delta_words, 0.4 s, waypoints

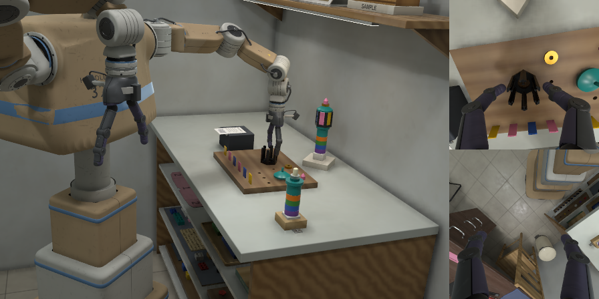R -187 347 959, 0 100 0, 45 0 90, 126, tips 0 -74 146, 0 74 147. L 211 622 1789, 0 100 0, 20 0 -98, 64, tips 0 41 146, 0 -40 146. Base. Camera 701, 2 34 94, 100 -5 0

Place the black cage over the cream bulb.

R right 0 tipaway 0 L right 0 close 26t500490500i500509500
